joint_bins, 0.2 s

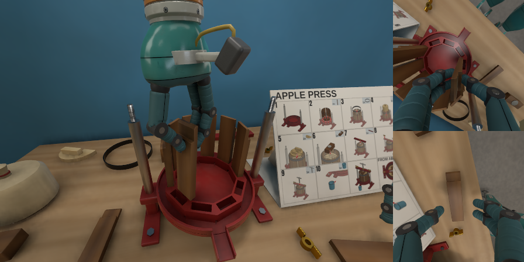R joints 75 89 -99 124 -104 53 59, 318 -354 84, 0 2 -100, -100 9 0, 54, tips 0 -36 145, 12 35 146, -12 35 146. L joints 84 36 -64 108 -97 95 -138, 389 17 227, 3 -3 -100, -70 71 -4, 7, tips 0 11 145, 12 -13 146, -12 -13 146. Torso joints 481. Base. Head 0 28. Camera 199 0 344, 88 0 -47, 0 -100 0

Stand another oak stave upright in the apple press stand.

127 127 128 127 128 128 127 108 128 128 128 128 128 128 128 128 128 128 128 128 128 128 128 128 0 128 128 128 128 128 128 128 128 128 128 128 128 128 128 128
